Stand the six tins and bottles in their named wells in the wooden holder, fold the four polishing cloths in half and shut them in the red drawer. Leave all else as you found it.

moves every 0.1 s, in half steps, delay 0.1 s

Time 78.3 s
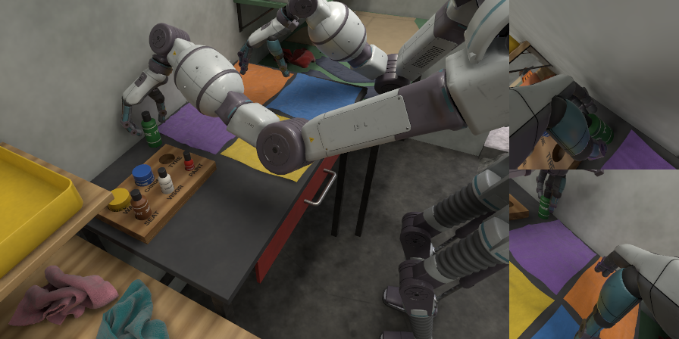C543 R495648525500600500405500531119t521486652i530630654m506630655e605668536 L408660476500600500582500557059t521482653i530402654m505402655e508635411

hold
Lt500495500i500502500m500503500
Lt500493500i500505500m500505500
Lm500505500
Lt500496500i500504500m500505500
Lt500496500i500504500m500505500
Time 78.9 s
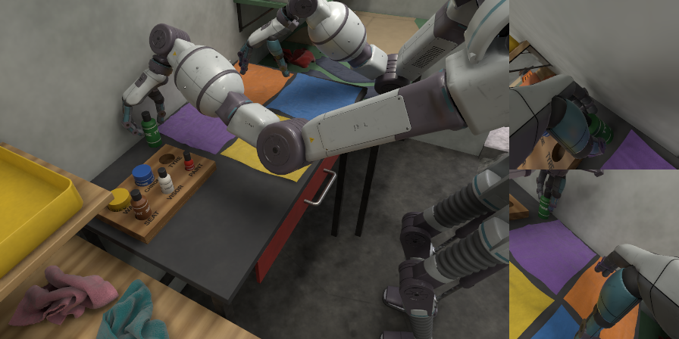C543 R495648525500600500405500531119t521486652i530630654m506630655e605668536 L408660476500600500582500557048t522476653i530407654m505407654e508635411

Li500504500m500505500
Lt500496500i500504500m500505500
Lt500496500i500504500m500505500
Lt500496500i500504500m501500500
Lt500501500i500504501
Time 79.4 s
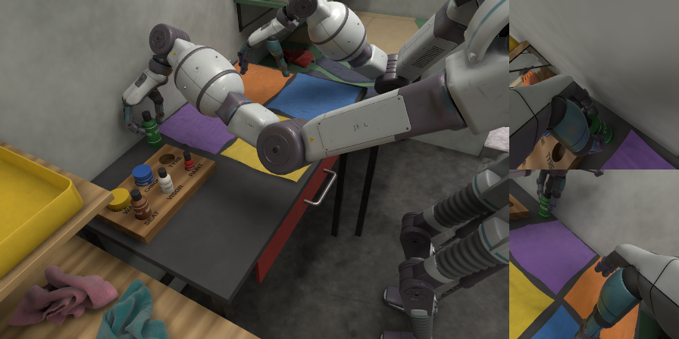C543 R495648525500600500405500531119t521486652i530630654m506630655e605668536 L408660476500600500582500557038t522472653i530412654m505413655e508635411

Li500504501
Lt500494499i500502499m500504499
Lt501485497i500505498m500506499
Lt501486497i500503498
Li499505499
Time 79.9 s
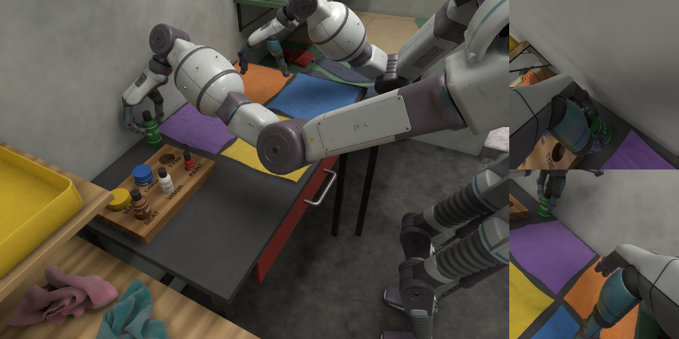C543 R495648525500600500405500531119t521486652i530630654m506630655e605668536 L408660476500600500582500557035t522470653i530415654m506414655e508635411

Li499506499
Lt500489498m500506498
Lt500488498i500507498
hold
Lt500487497
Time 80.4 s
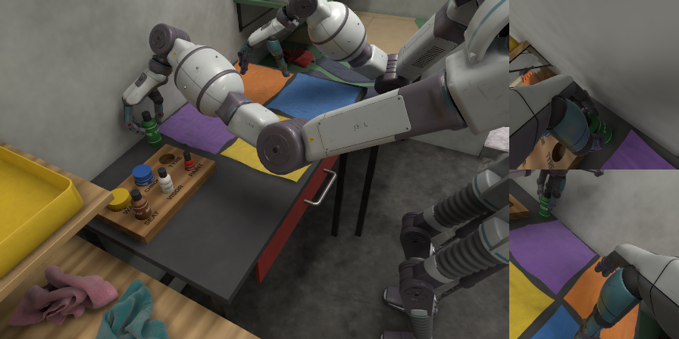C543 R495648525500600500405500531119t521486652i530630654m506630655e605668536 L408660476500600500582500557034t522469653i530415654m506414655e508635411

hold
hold
L500496500
L500490500
L500482500
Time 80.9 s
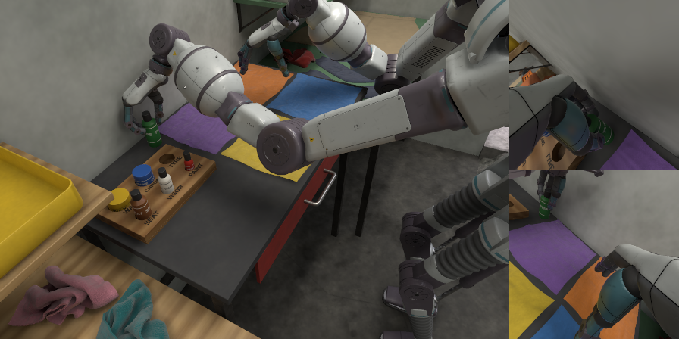C543 R495649525500600500405500531119t521486652i530630654m506630655e605668536 L408660476500600500582500557034t522469653i530415654m506414655e508635411

L501474502500502500500t500486497i500507499m500506498
L503464501
L502456499t500484496i500509498m500507498
L501450497e484480497
L504450494499500498500t501483496i499510498m501509498
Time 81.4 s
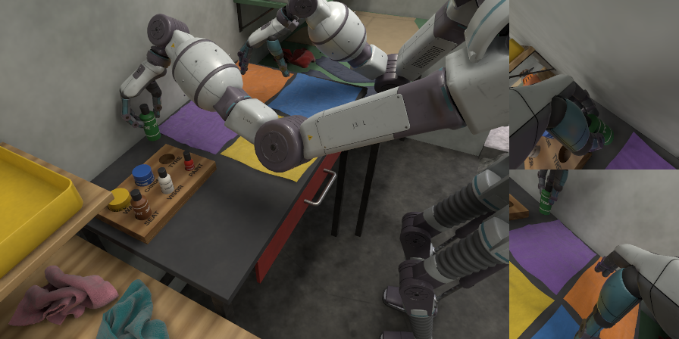C543 R495648525500600500405500531119t521486652i530630654m506630655e605668536 L409652476500600500583500556034t522469653i530416654m505414655e506632411

L510462481
L518480468
L524494455
L527498450
L528498449
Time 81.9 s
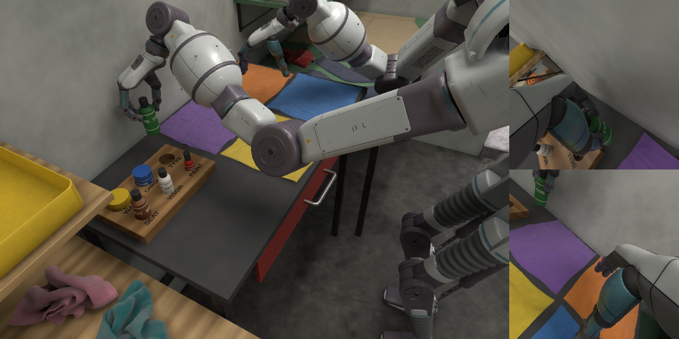C543 R495649526500600500405500531119t521486652i530630654m506630655e605668536 L412645471500600500583500556033t522469653i530416654m506414655e506634406

L527500450
L527500450
L527500450
L527500450
L525502453e524534479
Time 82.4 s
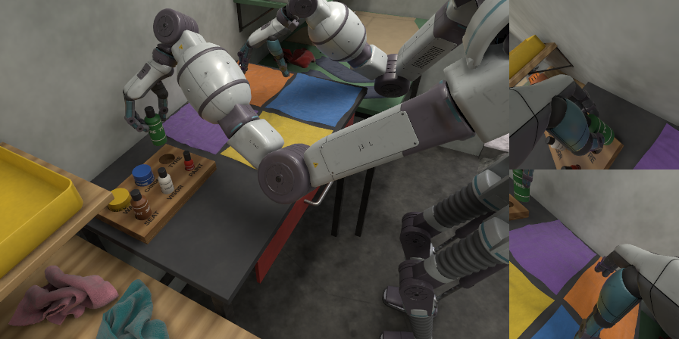C543 R495648525500600500405500531119t521486652i530630654m506630655e605668536 L420645456500600500583500556033t522469653i530416654m506414655e509644393

L521512463e528534490
L513520478
L505524490
L501524497
L500520500
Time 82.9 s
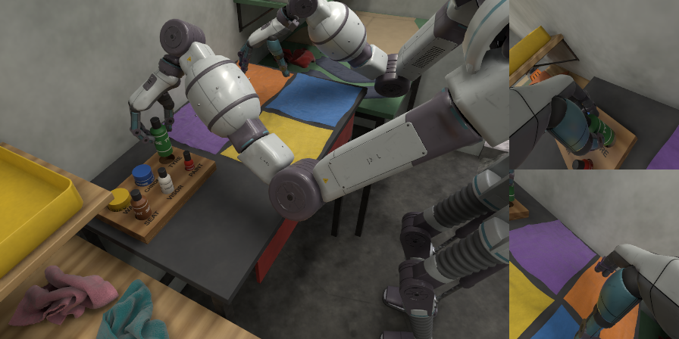C543 R495648525500600500405500531119t521486652i530630654m506630655e605668536 L424649449500600500583499556033t522469653i530416654m506414655e514650390

L500510500
L500504500
hold
hold
hold
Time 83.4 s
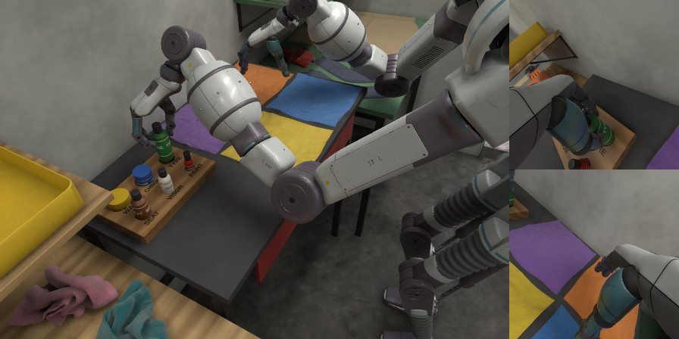C543 R495648525500600500405500531119t521486652i530630654m506630655e605668536 L424652449501600500583499556033t522469653i530416654m506414655e515651390

hold
L501502497
L501504497
L501506497
L500506500
L500508500
L500510500
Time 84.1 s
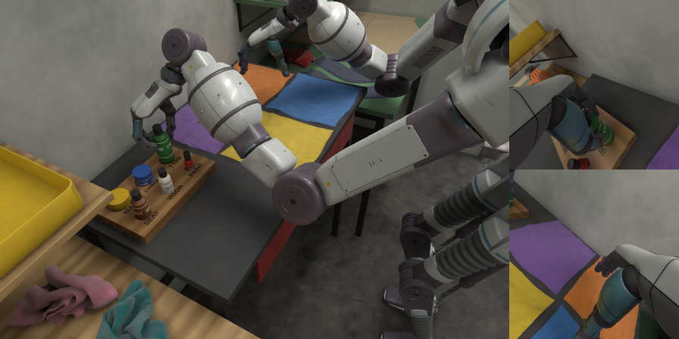C543 R495648525500600500405500531119t521486652i530630654m506630655e605668536 L424653449501600500583499556033t522469653i530416654m506414655e515651390

L502510499
L502512499
L500510500
L500510500
L500508500
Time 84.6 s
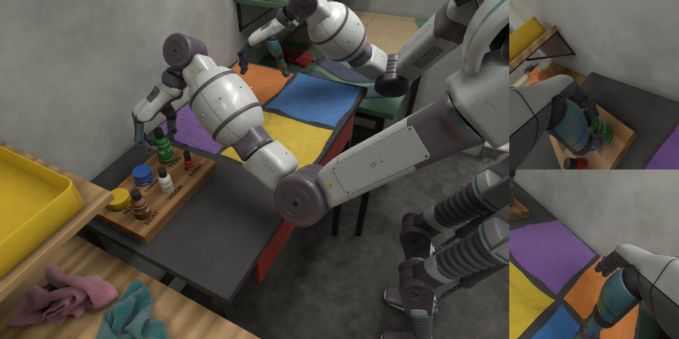C543 R495648525500600500405500531119t521486652i530630654m506630655e605668536 L424656449501600500583499556033t522469653i530416654m506414655e516652389

L500510500
L500508500
L500510500
L500510500
L500508500
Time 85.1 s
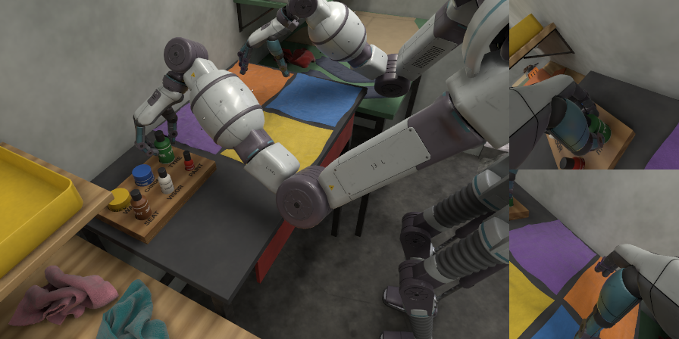C543 R495648525500600500405500531119t521486652i530630654m506630655e605668536 L424658449500600500583500556033t522469653i530416654m506414655e517653389

L500500500
hold
hold
hold
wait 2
Lt500489498i500506498m500506498
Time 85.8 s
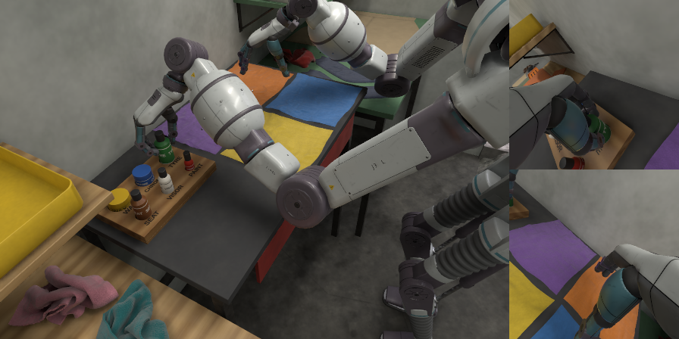C543 R495648525500600500405500531119t521486652i530630654m506630655e605668536 L424658449501600500583500556033t522469653i530416654m506414655e517653389

Lt500497500i500501500m500501500
Lt500501500i500499500m500499500
hold
Li500499500m500499500
Lt500500499i500499500m500499500
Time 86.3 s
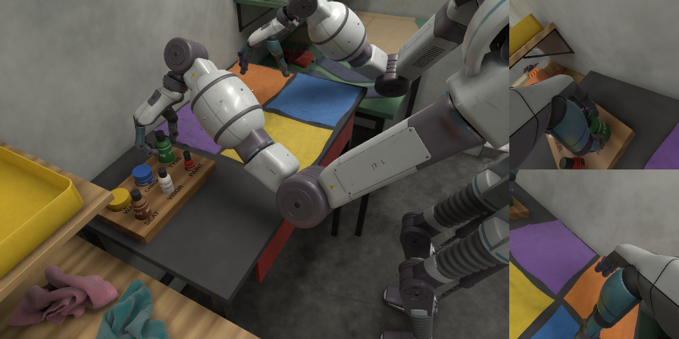C543 R495648525500600500405500531119t521486652i530630654m506630655e605668536 L424658449501600500583499556037t522471653i530415655m505412655e517653389

Lt500503500i500496500m500496500
Lt500507500i500492500m500492499
Lt500509500i500490500m500492499
Lt500506500
hold
hold
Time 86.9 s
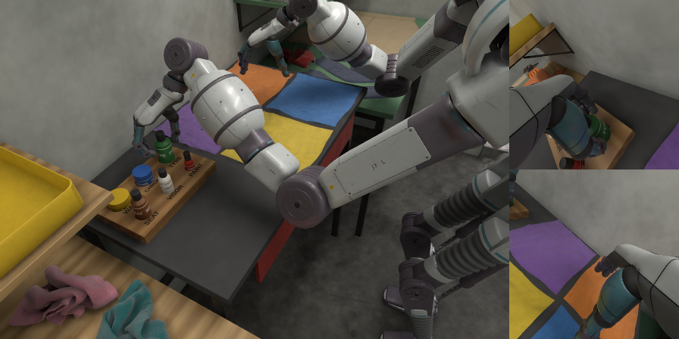C543 R495648525500600500405500531119t521486652i530630654m506630655e605668536 L424658449501600500583499556056t521480653i530404655m505403654e517653389

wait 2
L500496500
L500490500
L500484500
L500478500
L500470500
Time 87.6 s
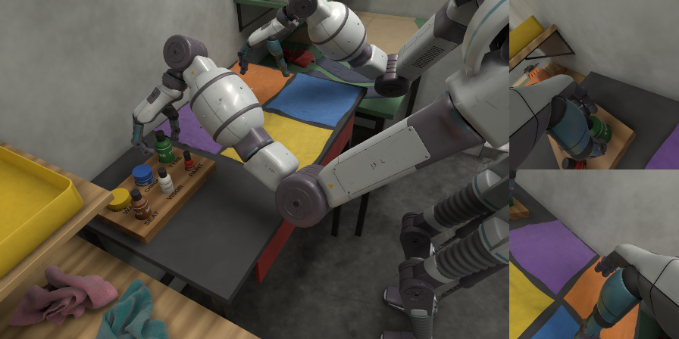C543 R495648525500600500405500531119t521486652i530630654m506630655e605668536 L424655449501600500583499556056t521480653i530404655m505403654e517652390

L500460500
L500450500
L501442502499500503500e500490540
L501434502e520498578
L506436500m500501500e528502590
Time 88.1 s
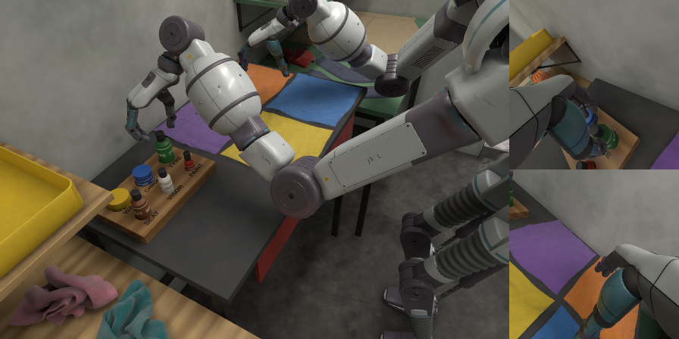C543 R495648525500600501405500531119t521486652i530630654m506630655e605668536 L424642449500600500583500556056t521480653i530403655m505403654e516650398

L513448489498506501500e522504556
L521468475498514501500e520514514
L527486463498522501500
L534496458500526500500
L538504457499526498500
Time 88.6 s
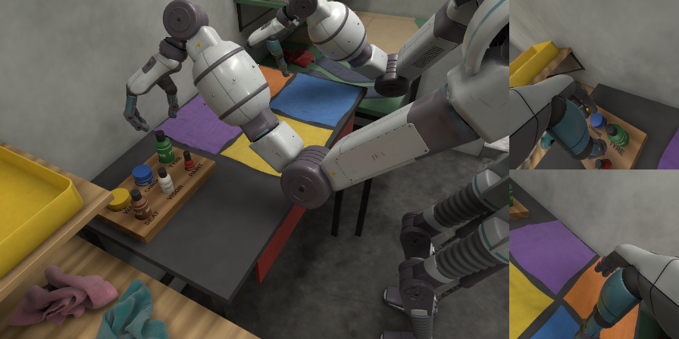C543 R495648525500600500405500531119t521486652i530630654m506630655e605668536 L428634444499600500588501547056t521480653i530403655m505404654e520652403

L538502457499526498500
L538500457500526500500
L538502457500526500500
L535502455499526498500
L535502455499528498500
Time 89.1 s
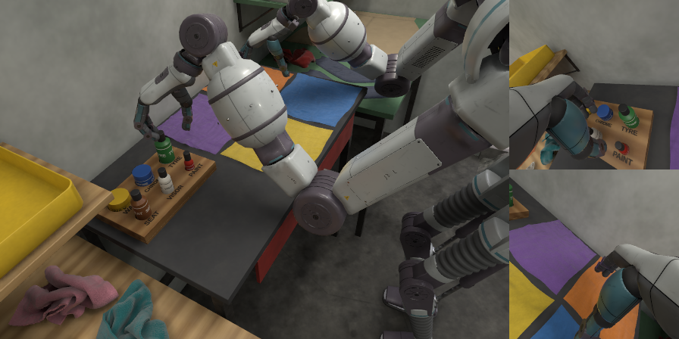C543 R495648525500600500405500531119t521486652i530630654m506630655e605668536 L439635431499600500597501522056t521480653i530403655m505404654e527662388

L536502457500528500500e511518430
L536500457500526500500e504510411
L535500455499526498500e501504402
L537500455501526497500e504500405
L538504457501526497500e512506421
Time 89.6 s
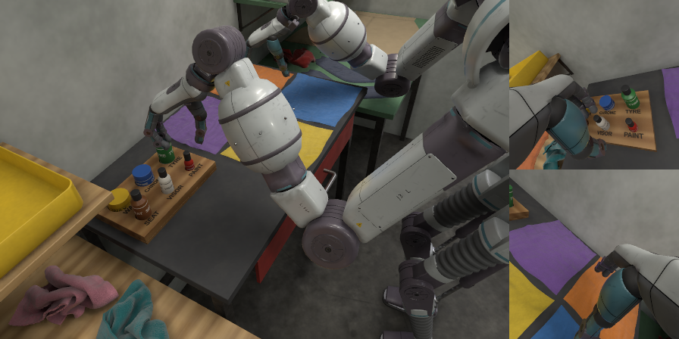C543 R495648525500600500405500531119t521486652i530630654m506630655e605668536 L449635420499600499600501498056t521480653i530403655m505404654e529665366

L534500460500526500500
L531502463499524498500
L530500466501522497500
L525502470501518497500
L521502475500514500500
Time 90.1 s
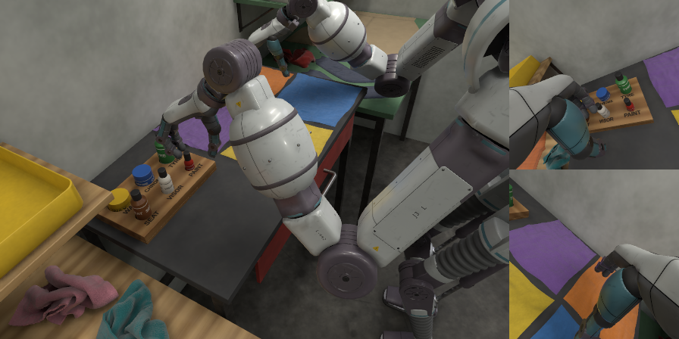C543 R495648525500600500405500531119t521486652i530630654m506630655e605668536 L457635411499600500597501477056t521480653i530403655m505404654e535667354

L514502480500510500500
L512500485500508500500
L507500491499506498500
L506502494499504498500
hold
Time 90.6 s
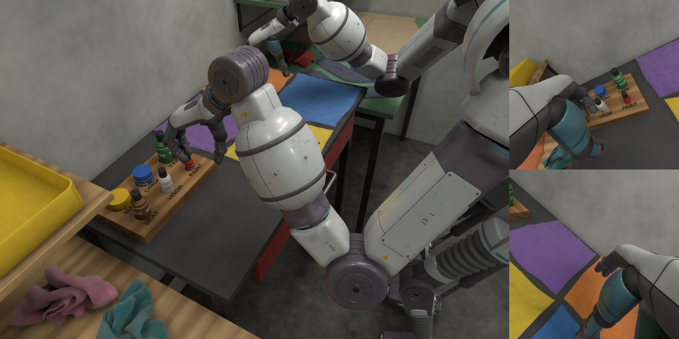C543 R495648525500600500405500531119t521486652i530630654m506630655e605668536 L460635407499600500596500471056t521480653i530403655m505404654e537668351

hold
hold
B497500498
B487500493
B474501486
L508494499 B460502478
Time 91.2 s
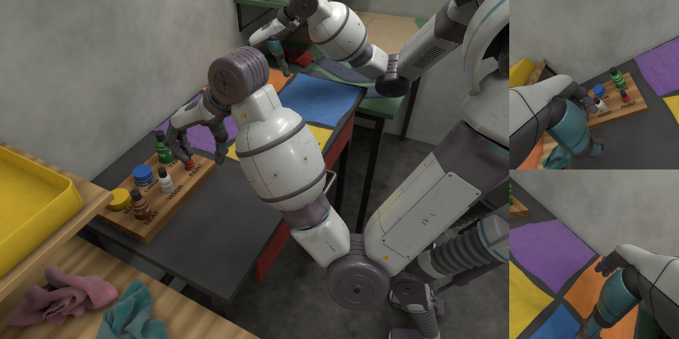C543 R497649526500600500405500531119t521486652i530630654m506630655e608668535 L461636408500600500595500470056t521480653i530403655m505404654e538668351

B448502472
B439503467
B435503464
B435504464
B437503465
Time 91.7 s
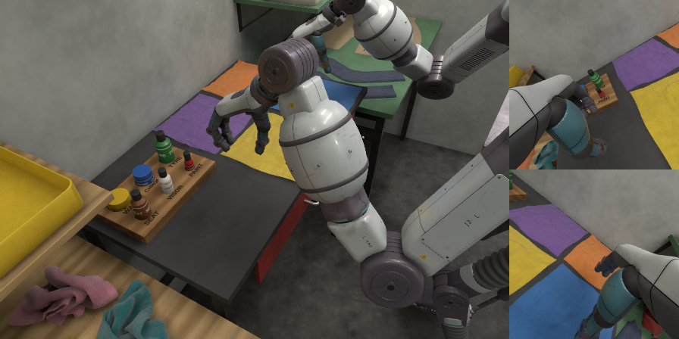C543 R539648529500600500409500542119t521486652i530630654m506630655e654668525 L489635417500600500591500459056t521480653i530403655m505404654e561668351

B443503469
B452502473
B464502480
B477501487
hold
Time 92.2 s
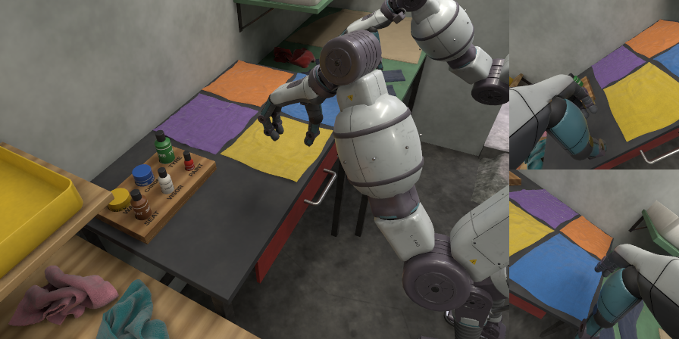C543 R573648528499600501413499550119t521486652i530630654m506630655e681668515 L513635420499600500587501451056t521480653i530403655m505404654e575668349

hold
hold
hold
hold
hold
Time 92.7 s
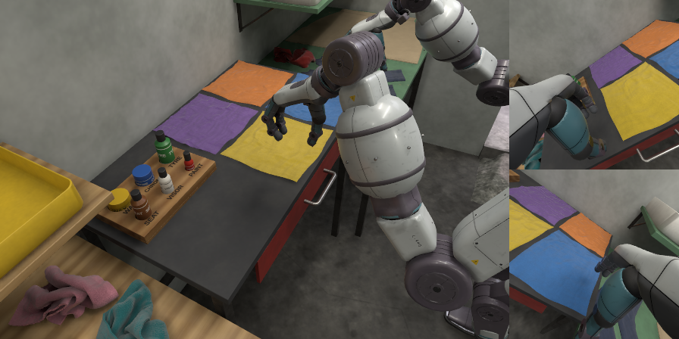C543 R574649529500600500414500551119t521486652i530630654m506630655e684668514 L514636421500600500587500450056t521480653i530403655m505404654e576668349

hold
hold
hold
hold
hold
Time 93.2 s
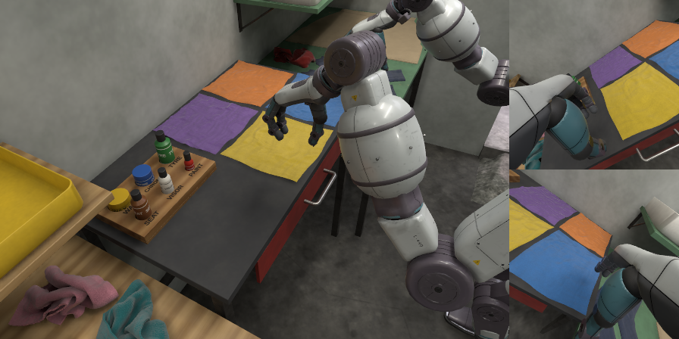C543 R575649528500600500414500551119t521486652i530630654m506630655e684668514 L514635421500600500587500450056t521480653i530403655m505404654e577668349

Le492494484
Le481482458
Le472472440
Le471466436
Le471466438
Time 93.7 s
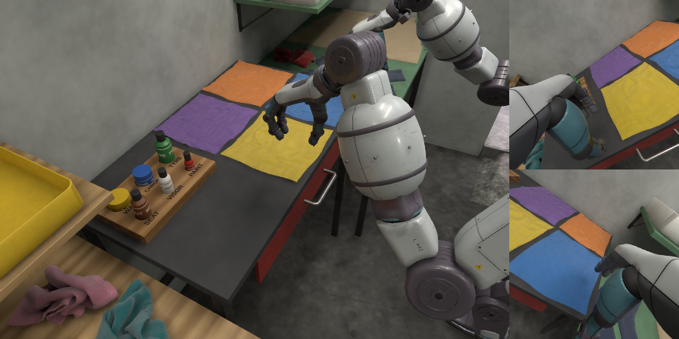C543 R575648528500600500414500551119t521486652i530630654m506630655e684668514 L514635421499600499587500450056t521480653i530403655m505404654e573665342

Le469462439
Le470460441
L500498500e471456443
Le473454444
Le474452446
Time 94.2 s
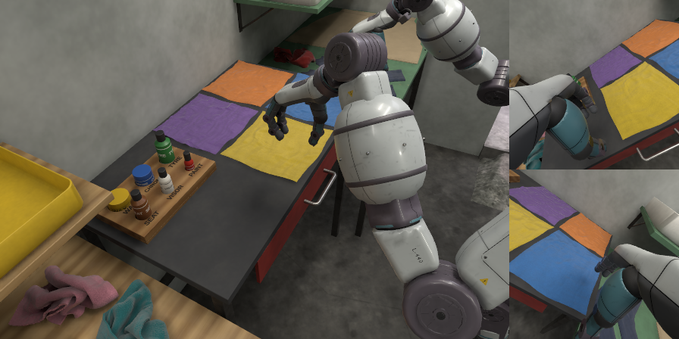C543 R575648528500600500414500551119t521486652i530630654m506630655e684668514 L514635421499600499587500450056t521480653i530403655m505404654e565655326

Le475450447
L502500499t500497500i500503500m500502500e481456454
L504504501503500501500t500494500i500506500m500506500e494478470
L509508501503500503500t500491500i500509500m500509500
L515516501505500507500t500489500i500510500m500510500
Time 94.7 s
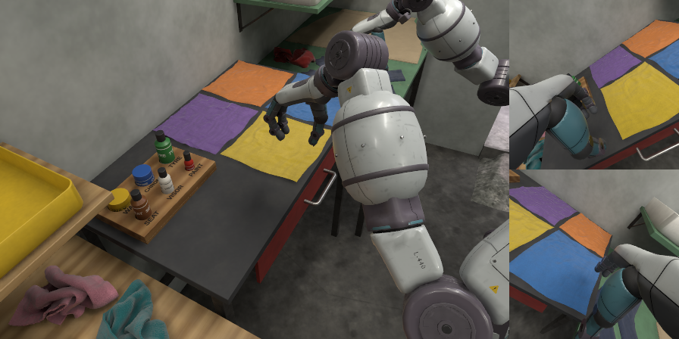C543 R575649528500600500414500551119t521486652i530630654m506630655e684668514 L515636421499600500587501450048t522477653i530408655m505408654e561644314

L522518501506500511500t500497500i500502500m501500500
L532528499509500512500t500502500i499500500m501500500
L539534501511500517500t499500500i500502500m500503500
L547542500512500521500t500499500i500501500m499500500
L554548502514502522500t501491499i500505499m500501500
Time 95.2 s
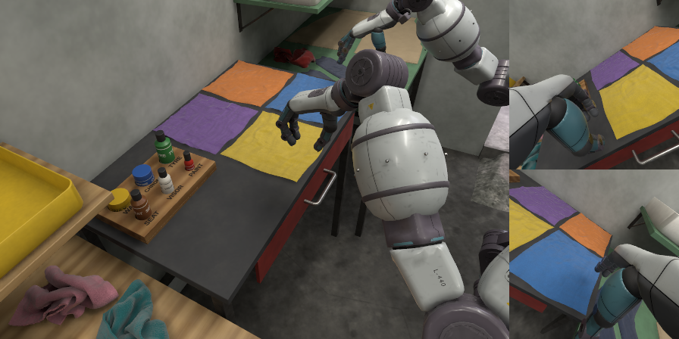C543 R575648528500600500414500551119t521486652i530630654m506630655e684668514 L521642422487599507586515451036t521471653i530414655m506415654e572650305

L556552503515502524500t500498500i500502500m500502500
L556552503515500524500t500498500m500501500
L556554503515500524500t500493498i500505499m500503499
L556554501516500526500t500501500i500499500m500500501
L558556502516500526500t500497500i500502500m500502500e610526456
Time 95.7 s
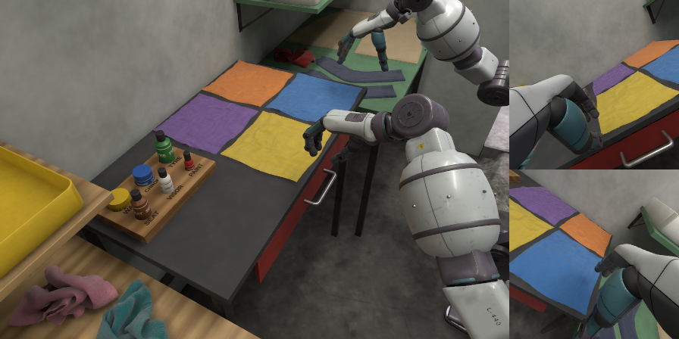C543 R575648528500600500414500551119t521486652i530630654m506630655e684668514 L534654423469593518581536454028t522466653i530418654m506416654e590658295

L554554502516500526500t500504501i500498501m500501500e612524464
L544556505515500524500e616524473
L534560507515500524500e618528485
L523560511514500527500e614528497
L515564512514500527500e615530512
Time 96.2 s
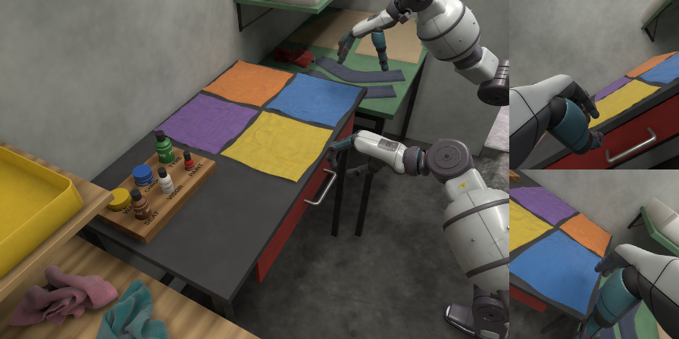C543 R575648528500600500414500551119t521486652i530630654m506630655e684668514 L545666424449580530570559460029t522467653i530417655m506417654e619664287

L507562514516500526500e618532526
L507564512515500524500e612530534
L507562512515500524500e597526539
L507558512514500522500e583524542
L504554511511500519500e559518538
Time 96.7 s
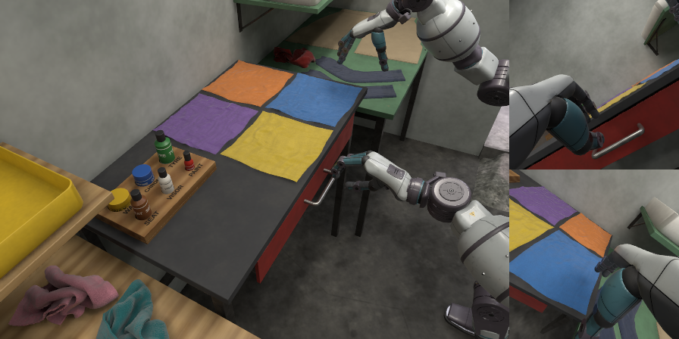C543 R575648528500600500414500551119t521486652i530630654m506630655e684668514 L548682428431560540552580470030t522467653i530417655m506417654e651673296

L503544509509500518500
L503532508507500514500
L502524506505500509500
L499514504504500505500
L501508502501500504500
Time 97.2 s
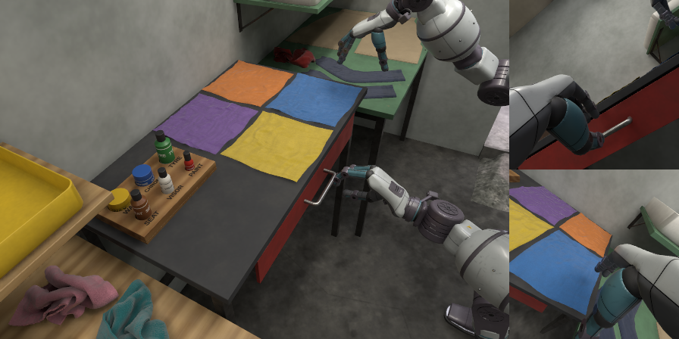C543 R575649528500600500414500551119t521486652i530630654m506630655e684668514 L549691430425549544542587475030t522467653i530417655m506417654e652674298

hold
L500500500
hold
hold
L498500501
L497502503
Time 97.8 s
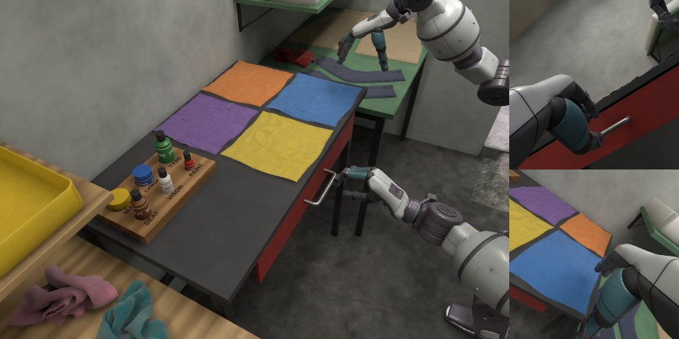C543 R575648528500600500414500551119t521486652i530630654m506630655e684668514 L548692431424547544541588476030t522467653i530417655m506417654e651674298

L493504505
L491506505
L491506503
L491506505
L491506505
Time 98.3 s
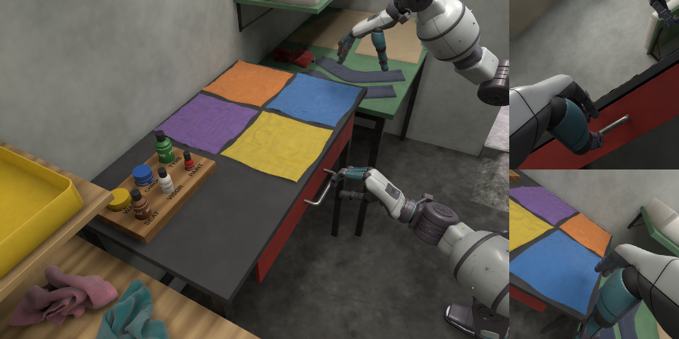C543 R575648528500600500414500551119t521486652i530630654m506630655e684668514 L546693432424547544541588476030t522467653i530417655m506417654e649675300

L491506505
L491506505
L489506506
L489506506502500499500
L491506505
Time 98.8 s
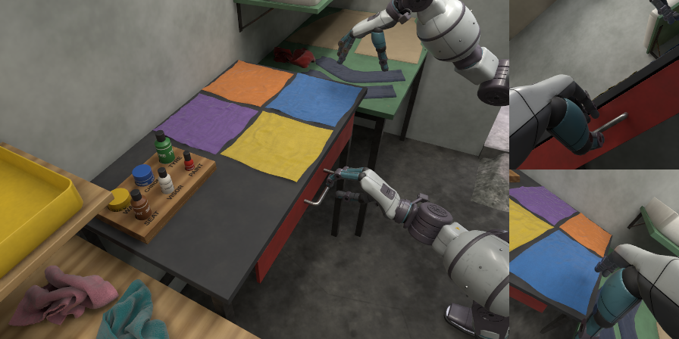C543 R575648528500600500414500551119t521486652i530630654m506630655e684668514 L544695433424547544541588476030t522467653i530417655m506417654e647676302

L491504505
L491504505
L491504505
L491506505
L491506505
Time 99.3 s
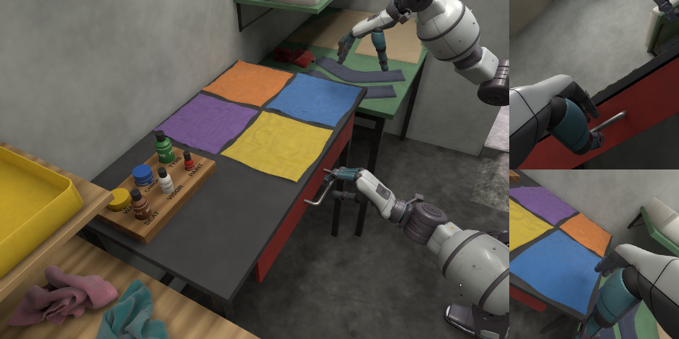C543 R575648528500600500414500551119t521486652i530630654m506630655e684668514 L542696435424547545541588477030t522467653i530417655m506417654e645677303

L491506505
L491506505
L489506506
L489504506e498506511
L491504505
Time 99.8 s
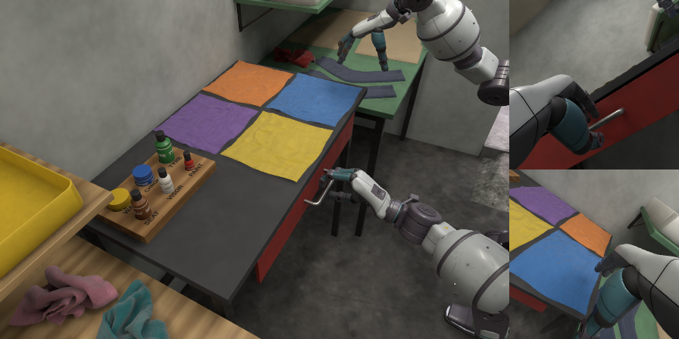C543 R575648528500600500414500551119t521486652i530630654m506630655e684668514 L539697436424547545541588477030t522467653i530417655m506417654e644678305

L493506505
L492504503
L494502502
hold
hold
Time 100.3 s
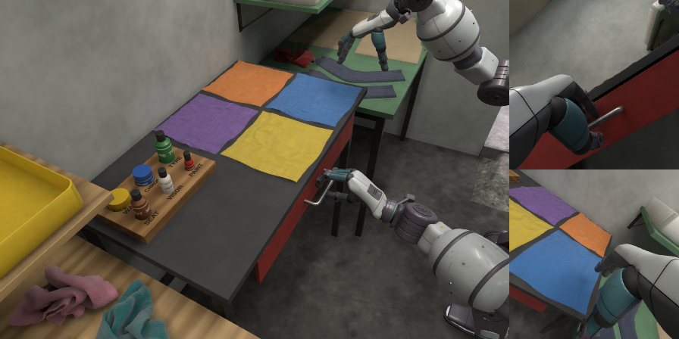C543 R575648528500600500414500551119t521486652i530630654m506630655e684668514 L538698437424547545541588477030t522467653i530417655m506417654e643678306

hold
Lt500497500i500504500m500503500
Lt500495500i500506500m500504500
Li500506500m500504500
Lt500496500i500506500m500504500
Lt499497500i500506500m500504500
Lt499497500i500506499m500504500
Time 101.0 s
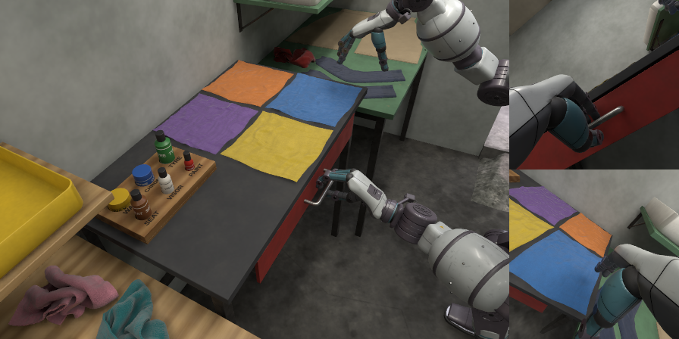C543 R575648528500600500414500551119t521486652i530630654m506630655e684668514 L538698437424547545541588477017t522462653i530425655m506423654e643679306

Lt500496500i500506499m500505500
Lt500496500i500505500m500505500
Lt500496500i500504500m500505500
Lt500496500i500499500m500505500
Lt500501500m500505500
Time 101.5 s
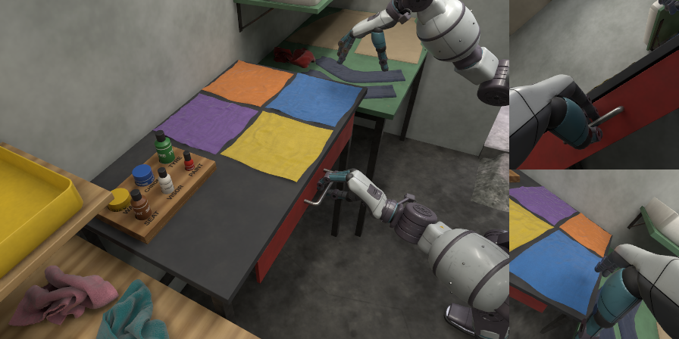C543 R575648528500600500414500551119t521486652i530630654m506630655e684668514 L538698437424547545541588477006t521457653i530432655m506430654e643679306

Lt500501500m500505500
Lt501491497i500507498m500502498
Lt502480494i499514496m500504497
Lt503473490i499518493m501507495
Lm501508496
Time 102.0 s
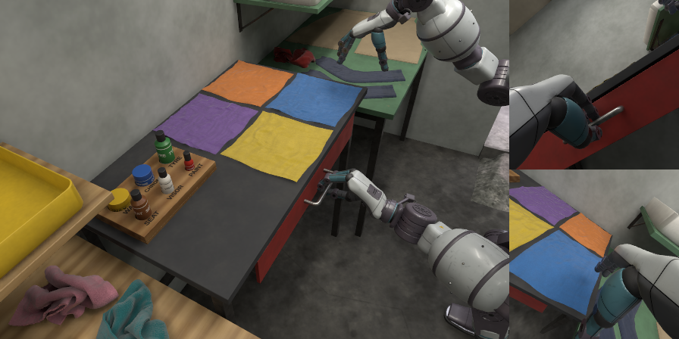C543 R575649528500600500414500551119t521486652i530630654m506630655e684668514 L537698437424547545541588477001t522454653i530433654m506432654e643679307

Lm501508496
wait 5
L504498499
L506498498
L509498495
L514498493
L519498489
L527496486
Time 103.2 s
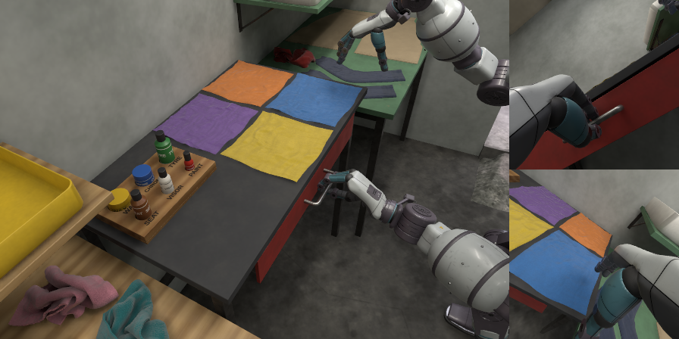C543 R575649529500600500414500551119t521486652i530630654m506630655e684668514 L538699437424547545541588477000t522452652i530433654m506432654e643678306

L534496481
L539496478
L542496476
L546496475
L548498474
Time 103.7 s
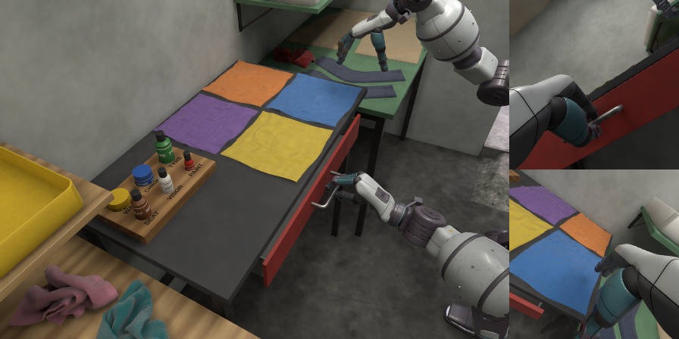C543 R575649529500600500414500551119t521486652i530630654m506630655e684668514 L544699433424547544541588477000t522452652i530432654m506432654e647676301

L548498474501500502500
L547498472
L550498473
L550498473
L550498473
